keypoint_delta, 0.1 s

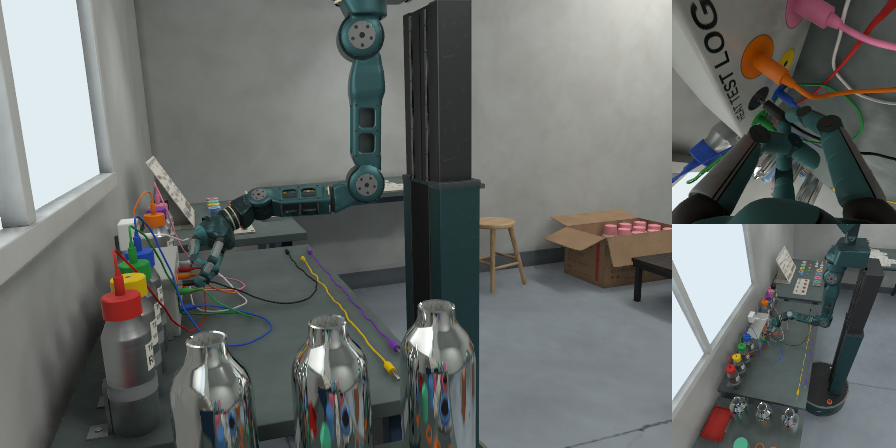R -334 353 1189, -30 73 -61, 93 36 -2, 17, tips 0 29 106, 9 5 153, -9 5 153. Base. Camera 447, -1 20 98, 100 5 0

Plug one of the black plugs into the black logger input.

R499500500494498499503501499t500499499i479488486m521488486 B500500500
